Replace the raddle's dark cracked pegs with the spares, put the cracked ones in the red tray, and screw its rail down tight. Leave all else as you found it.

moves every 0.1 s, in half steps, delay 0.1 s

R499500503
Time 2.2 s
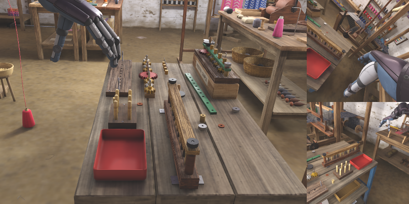C525 R474536366500600500600500502081t513490603i518589604m503590605r489590602l476588586e403497317

B501504504
B505513514
R499498506 B510526527
B514539540
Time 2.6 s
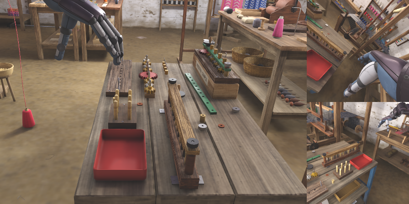C525 R476535372500600501600500505081t513490603i518589604m503590605r489590602l476588586e406497320

B517550551
B520558559
B521561563
B520561562
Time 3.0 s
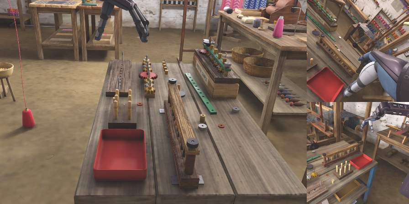C525 R486535415500600500598500520081t513490603i518589604m503590605r489590602l476588586e423497349

B519557559
B516549550
B514540542
B510527529
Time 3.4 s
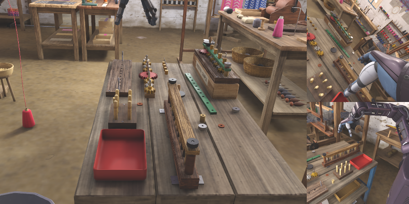C525 R490536461500600500594500535081t513490603i518589604m503590605r489590602l476588586e438497387

B505513515
hold
hold
hold
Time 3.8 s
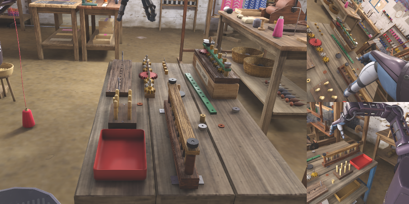C525 R489535471500600500592500539081t513490603i518589604m503590605r489590602l476588586e442497399

hold
hold
hold
hold
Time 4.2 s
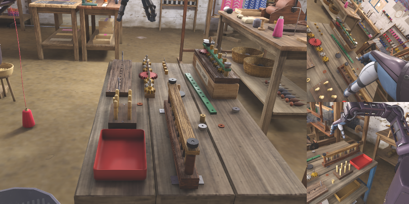C525 R490536471500600500592500539081t513490603i518589604m503590605r489590602l476588586e442497399

hold
Rm500498500
Ri498500500m500483498r500489501l500497502
Ri496500500m500460486r500467495l501480506
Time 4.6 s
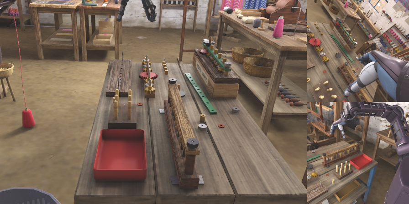C525 R490536471500600500592500539081t513490603i518589604m503588605r489590602l476588586e442497399

Ri496500500m501452466r501448473l505453495
Ri497500500m502466461r502456458l506448471
Rm502486471r502478459l504467461
Rr501496477l501491469
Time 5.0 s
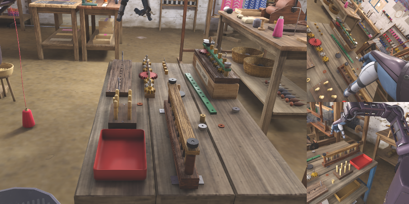C525 R490536471500600500592500539061t513490603i513589604m505538570r491535570l482535573e442497399

Rl500501488
Rt500502501i500498501r500500498l500501495
R506512506500504500500t500512501i500489501
R521528510500508500500
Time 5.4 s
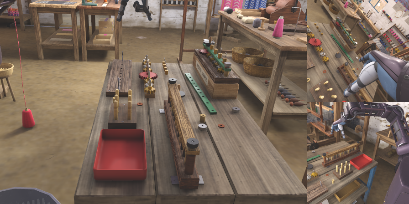C525 R490536471500600500592500539059t513490604i513588604m506537563r492534556l482533551e442497399

R538550518500514500500t500513500i500487500
R552566523500518500500t500510500i500488500
R560578525499522498500t500512500i500488500
R565586526499524498500t500511500i500489500m500500499r500500499
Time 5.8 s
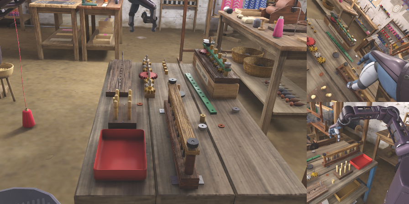C525 R497545474499600500595501530035t513506605i513571605m506537563r492534556l482533550e446499404

R568588527499524498500t500499500i500499500r500499500
R569590528502524499500t500499500i500498500r500499500e537536567
R568588527502524499500t501520496i502479495m500500499r500500499l501500499
R567588528501524497500t500501500i500498500m500500501r500501500l501500500
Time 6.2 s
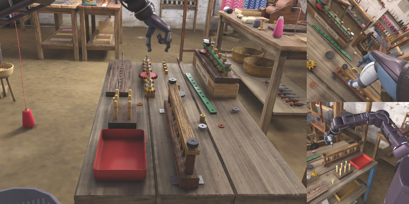C525 R511562479499600500599501514027t513511605i513564605m506537562r492533555l482533550e453506416

R557584524499522498500t499500500i499505500e532566563
R544574519499516498500e524566544
R527560511t500497500e516550528
R513544506501504497500
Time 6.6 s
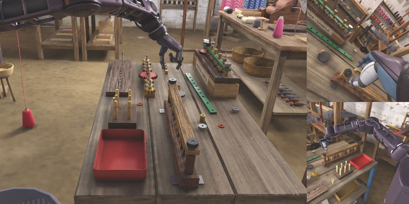C525 R521578483499600499600501502023t512515604i513564605m506537563r492534555l482533550e459516428

R504526502
R499510503
hold
hold
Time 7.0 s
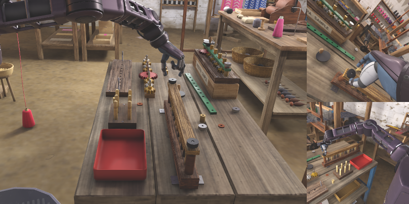C525 R522583483500600500600500501024t513514604i512565605m506537563r492534555l482533550e460521430

hold
hold
hold
R496496501
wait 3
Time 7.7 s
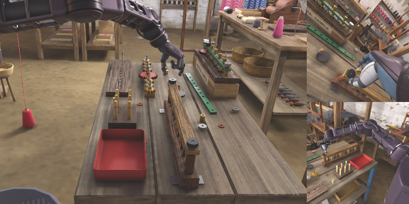C525 R522582483500600500600500501024t513514604i512565605m506537563r492534555l482533550e460520430

R497512499t500502500i500499500
R499526498t501515497i502486498m500500498r500500499l500500499
R499532498t500502500i500497500m499500500r500499500l500499500
R495526496t501519496i502482496m500500499r500500499l500500499
R476516478t499494501i499505501m500500501r500500501l500500501
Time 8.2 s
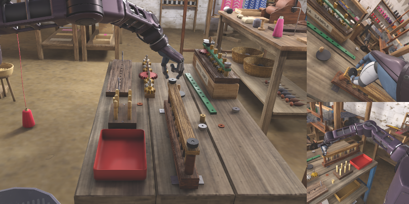C525 R522586483500600500600500501012t513522603i513557604m505537562r492534555l482533550e460522430

R461508463i499505501e495498446
R473506485t499490502i499504501e499508469
R498498526t500495501e505518518
R500498558t500499500i500499500e506512549
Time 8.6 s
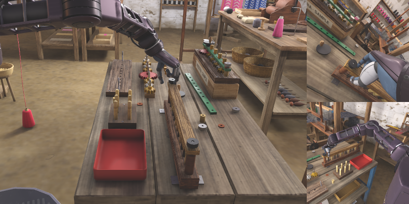C525 R518588479501600500600499501020t512517604i512563605m505537562r492534556l482533550e460523423

R493500565i501498500
R521500549i502493500
R557498517i502491499
R550496481i500497499
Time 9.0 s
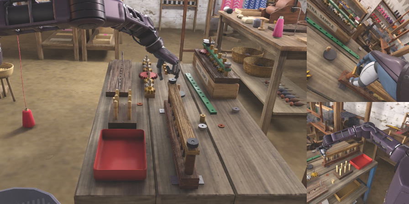C525 R520589489500600499600500501021t512516604i512564606m505537563r492534556l482533550e461525433

R512500456
R499498441i500501500
R504498437
R476498453t494504500
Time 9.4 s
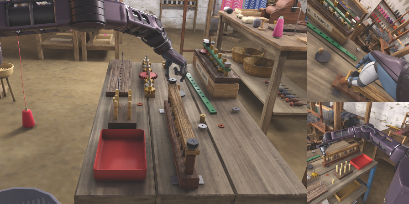C525 R525588485500600500600500501021t517515604i512561605m505537563r492534556l482533550e461527431

R438500483t496507500
R444498521t500502500
R481496547
R496498563
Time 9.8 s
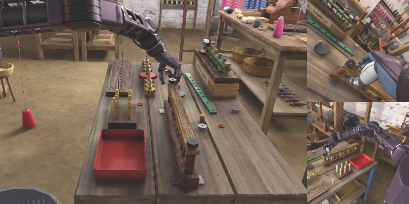C525 R519588478501600500600499501019t512517605i513562605m505537563r492534556l482533550e460524423

R491500566
R519500550i502494500
R557498520i502491500
R550498481i500497500
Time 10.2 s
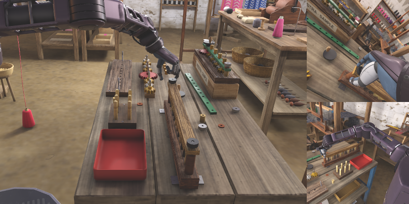C525 R520588489500600499600500501021t513517605i513564605m505537563r492534556l482533550e461525433

R513500455i499500500
R499498438i499501500
R504496437t496500500i500501500
R476498453t492503499
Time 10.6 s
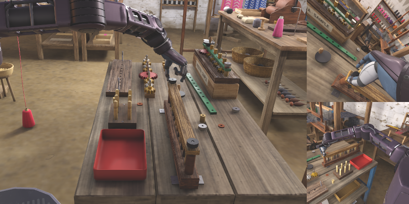C525 R526588485500600500600500501021t518515605i513561605m505537563r492534556l482533550e461527430

R438500483t494506499e491472453
R444498521t499502500
R481496547
R496498563t502500500
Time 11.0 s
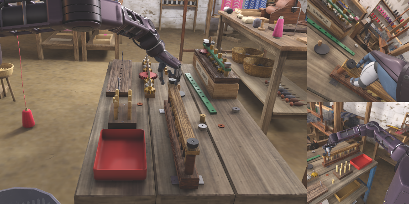C525 R519588478501600500600499501020t511517604i513562605m505537563r492534556l482533550e460524423

R493500565
R519500547i502494500
R555498518i502491500
R548498482i500497500
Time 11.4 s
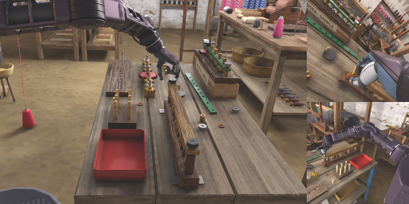C525 R520588488500600499600500501021t513517604i512564605m505537563r492534556l482533550e461525433

R513500455i500499500
R500498440i500501500
R504498437t496500500i500501500
R474498455t493504500
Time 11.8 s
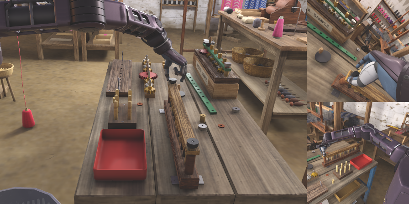C525 R525588483500600500600500501024t518513605i513561605m505537563r492534556l482533550e461527430

R438500483t495507500
R446498519t499502500
R481496547
R496500563
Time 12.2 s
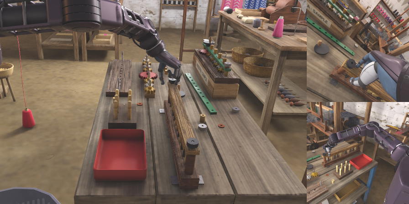C525 R519588478501600500600499501020t511517605i513562605m505537563r492534556l482533550e460524422

R491500566t501500500
R519500550i502494500
R557498520i502491500
R550498481i500497500
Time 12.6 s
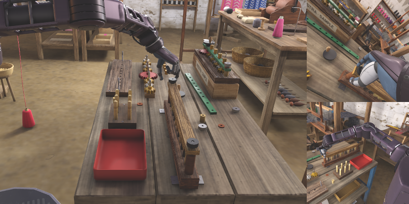C525 R520588489500600499600500501021t512517605i513564605m505537563r492534556l482533550e461526432

R513500455
R499498438i499501500
R504498437t496500500i500501500
R476498453t493503499e494482451
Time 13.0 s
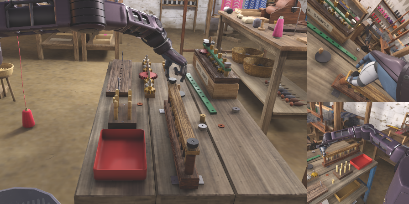C525 R525588484500600500600500501023t518513605i513561605m505537563r492534556l482533550e461527430

R440500482t495506499
R444498521t499502500
R481496547
R495498561t501500500
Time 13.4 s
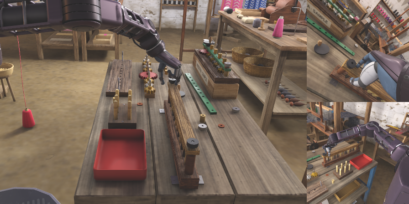C525 R519588478501600500600499501020t511517604i513562605m505537563r492534556l482533550e460524423

R492500563
R519500547i502494500
R557498520i502491499
R548496482i500497499
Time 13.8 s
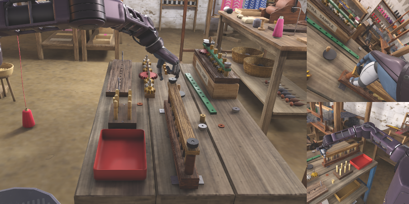C525 R520589488500600499600500501021t512517604i513564606m505537563r492534556l482533550e461525433

R512500456
R500498440i499501500
R504498437
R476500453t493504500
